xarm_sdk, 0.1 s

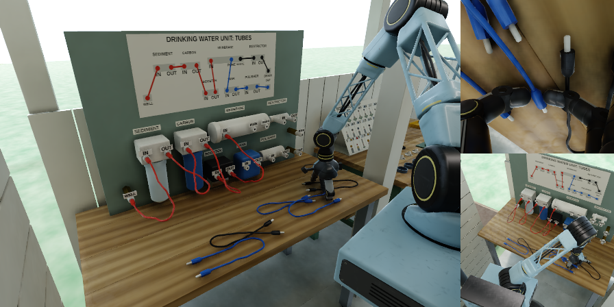R 500 -319 4, -8 -9 -99, 72 -69 1, 16, tips 0 -21 158, 30 122 159, 0 18 160, -30 125 157. Base. Camera 8 627 636, 71 -58 -39, -64 -76 -3
arm.set_servo_cartesian([499.8, -318.9, 3.8, 179.6, 6.9, 46.2])
arm.set_gripper_position(89)
arm.move_thumb(0.0, -20.9, 157.7)
arm.move_index(30.3, 122.2, 159.1)
arm.move_middle(0.0, 18.3, 159.9)
arm.move_ring(-30.3, 124.9, 156.6)
base.move(0.0, 0.0, 0.0)

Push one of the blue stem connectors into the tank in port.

arm.set_servo_cartesian([498.8, -318.8, 0.8, 180.0, 7.2, 46.2])
arm.set_gripper_position(0)
arm.move_thumb(0.0, -10.0, 152.2)
arm.move_index(30.3, 119.2, 161.6)
arm.move_middle(0.0, 0.5, 149.8)
arm.move_ring(-30.3, 118.3, 162.2)
